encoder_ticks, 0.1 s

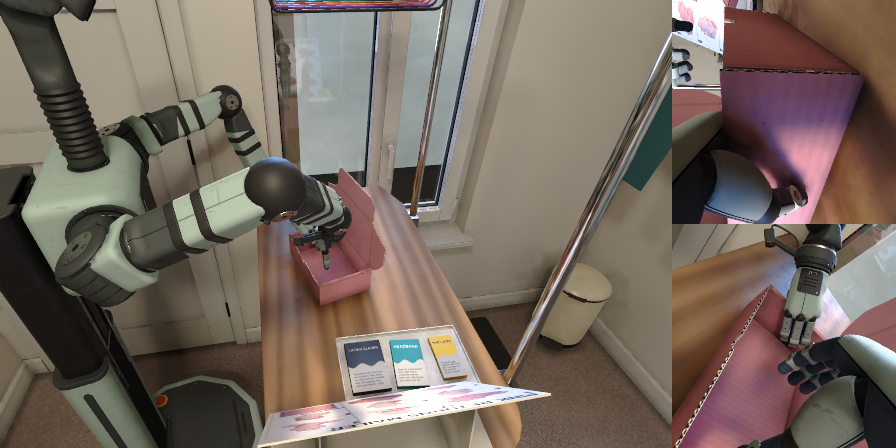R joints 120 16 34 97 5 -21 -80, 493 -33 983, -1 -6 -100, 16 98 -6, 66, tips 12 0 105, 18 79 106, 4 79 105, -10 79 102. L joints 104 26 10 99 -37 10 -121, 533 144 885, 57 -5 -82, -10 99 -13, 4, tips 7 -30 104, 18 -46 104, 4 -48 104, -10 -49 102. Torso joints 808. Base. Camera 246 -748 1661, 29 74 -60, 93 -36 1
3409,2228,2438,3150,2102,1809,1140,66,12,0,105,18,79,106,4,79,105,-10,79,102,3234,2344,2165,3173,1628,2163,672,4,7,-30,104,18,-46,104,4,-48,104,-10,-49,102,808,0,0,2048

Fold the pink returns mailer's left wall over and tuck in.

3474,2348,2419,3305,2142,1935,1197,79,12,-7,104,18,85,105,3,85,105,-10,86,102,3217,2316,2187,3110,1642,2133,705,0,9,-49,97,17,-38,101,4,-43,102,-10,-45,100,809,0,0,2048
